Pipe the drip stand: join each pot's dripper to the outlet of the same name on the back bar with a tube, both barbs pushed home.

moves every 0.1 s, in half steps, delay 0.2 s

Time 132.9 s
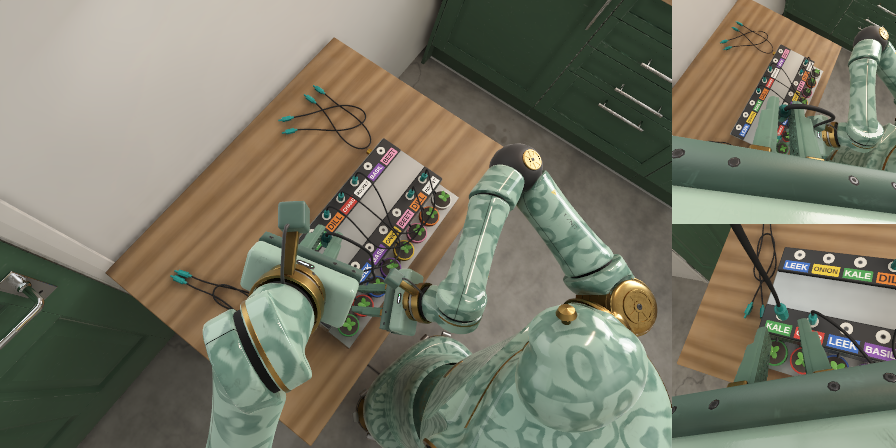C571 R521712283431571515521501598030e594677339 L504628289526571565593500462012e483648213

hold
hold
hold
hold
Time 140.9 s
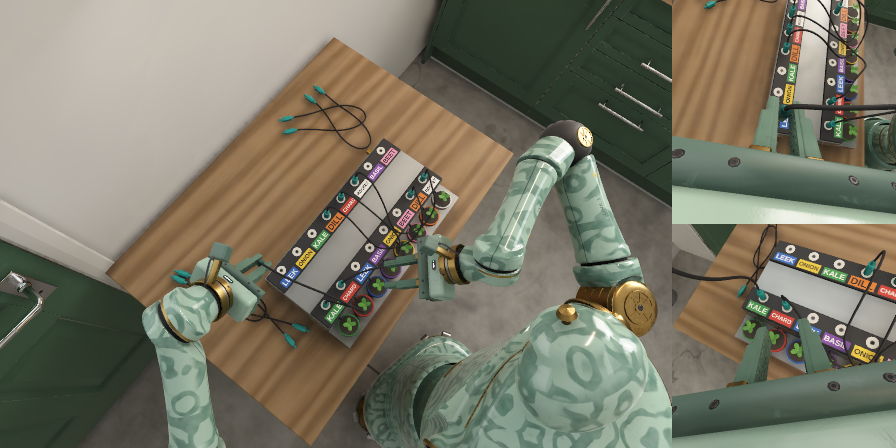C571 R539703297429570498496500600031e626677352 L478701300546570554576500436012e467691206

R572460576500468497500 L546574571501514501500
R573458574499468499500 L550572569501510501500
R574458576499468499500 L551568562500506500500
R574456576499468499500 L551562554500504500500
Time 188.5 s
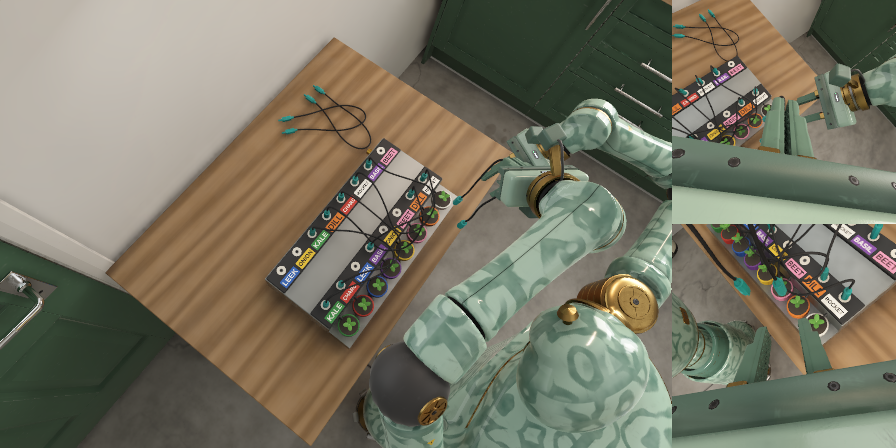C571 R592707343435571473462500592031e693691335 L580658332497571570600500504003e529632246

hold
hold
hold
hold
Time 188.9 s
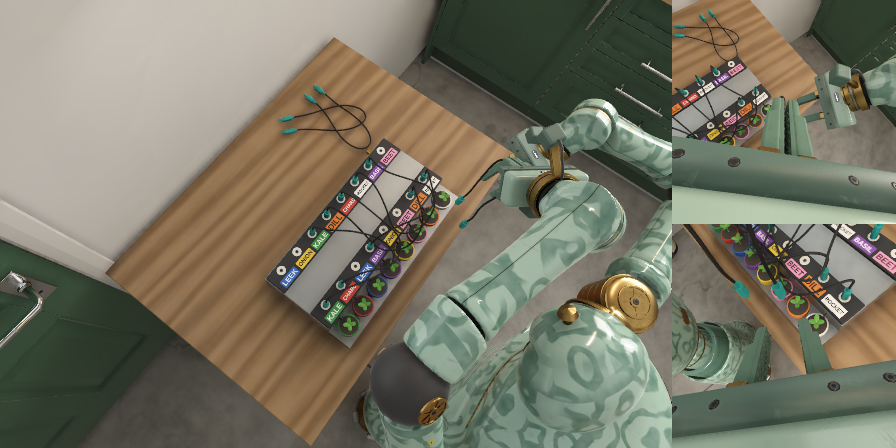C571 R592707343435571473462500592031e693691335 L580658332497571570600500504003e529632246

hold
hold
hold
hold
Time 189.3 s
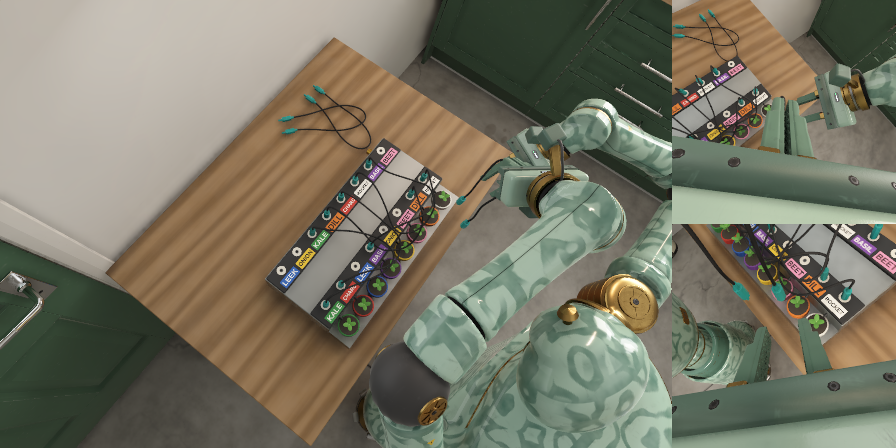C571 R592707343435571473462500592031e693691335 L580658332497571570600500504003e529632246

R489506495
R477514489500500503500
R463522481
R454522479499500504500
R453516477
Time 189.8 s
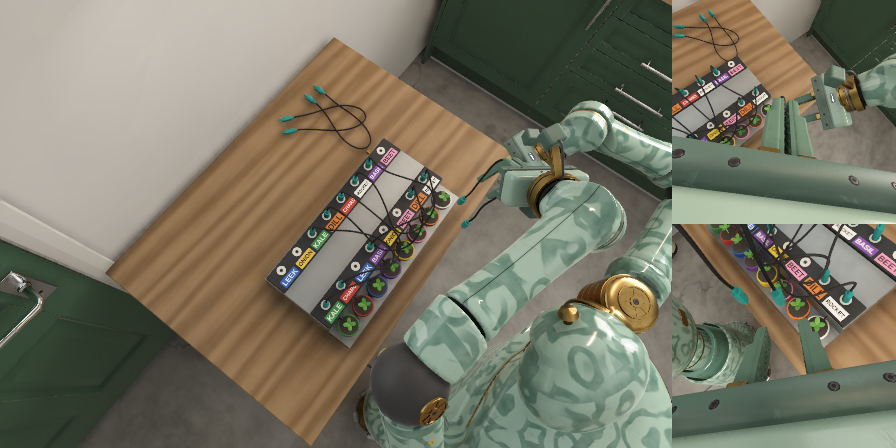C571 R589709342434570473462500592031e691692336 L580658332497571570600500504003e529632246

R458508483
R468500487
R479498491
R490498493
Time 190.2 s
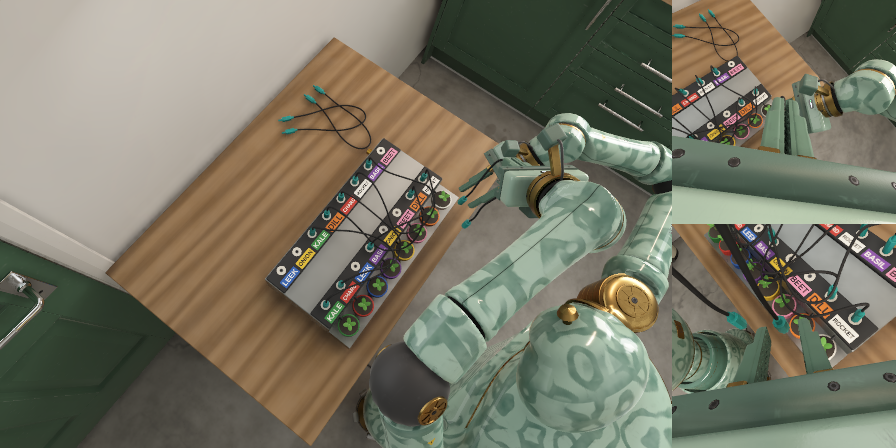C571 R579712338433569472462500592031e685692341 L580658332497571570600500504003e529632246

hold
hold
R501498499500500500470
hold
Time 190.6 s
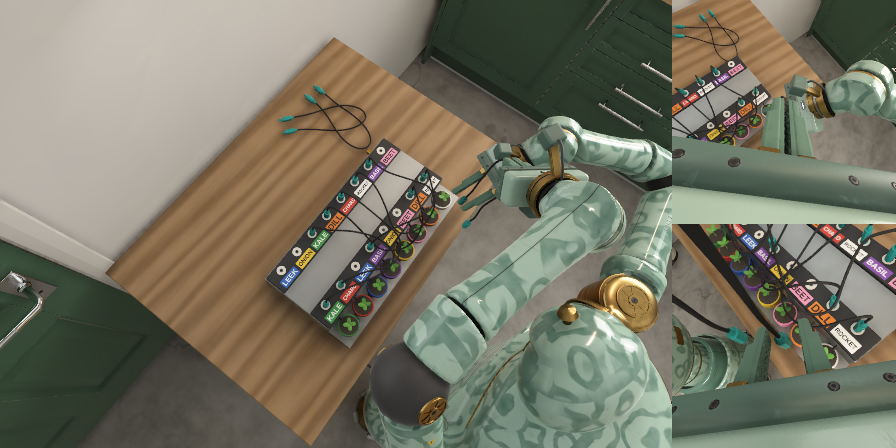C571 R577712337433569472462500592031e684692342 L580658332497571570600500504003e529632246

hold
R500500500
hold
hold
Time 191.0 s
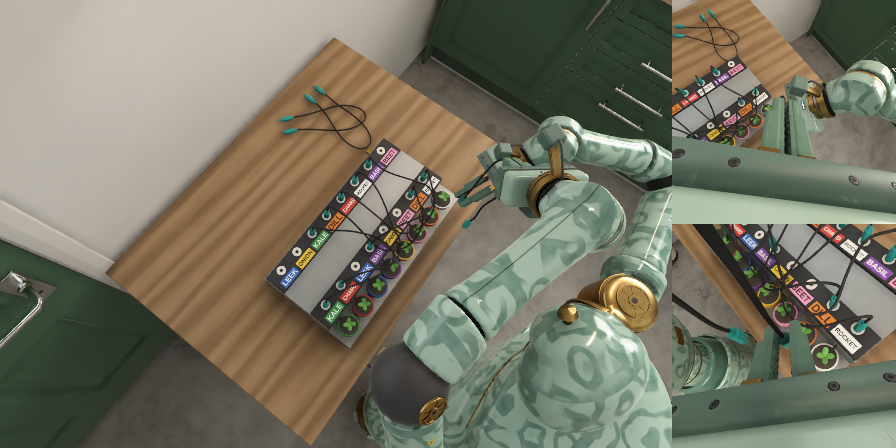C571 R577712337433569472462500592013e684692342 L580658332497571570600500504003e529632246

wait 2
R501496499
R501486499 L500502494
R500470500501502499500 L501508490
R499444499503502497500 L501514484
R499420499503500497500e476472513 L499520480
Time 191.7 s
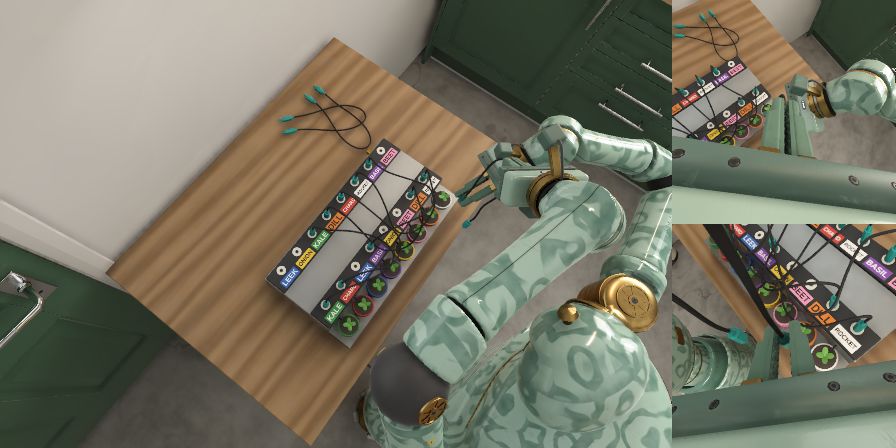C571 R578710337433569472462500592013e684692342 L580658331497571570600500504003e528632246

R500404500 L499524475
R500398500500500497500 L499526475e488494486
R500396500 L501526476
R500396500500500500500 L499524477
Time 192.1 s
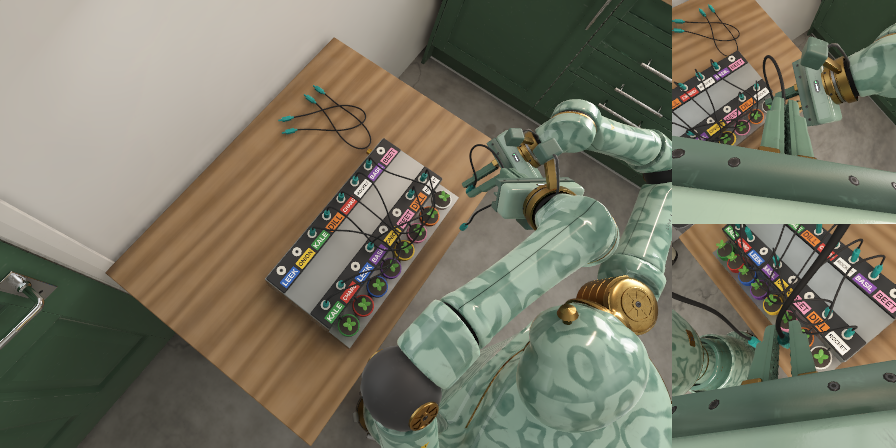C571 R578694337434571473462500593013e678686345 L580663327497571570600500504003e525631244

R500396500 L501518482
R499394499 L500512489500500500527
R499394499 L500504494
R499396499e462442497
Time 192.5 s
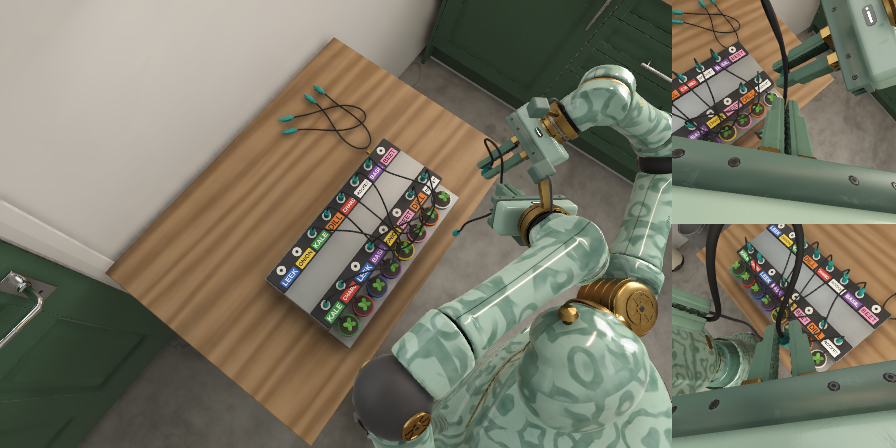C571 R578672337435571473462500592013e669677348 L580667323497571570600500504003e523631243

R500400500e464438491
R500408500 L503500497
R499432499 L503506491
R499458499 L501518484
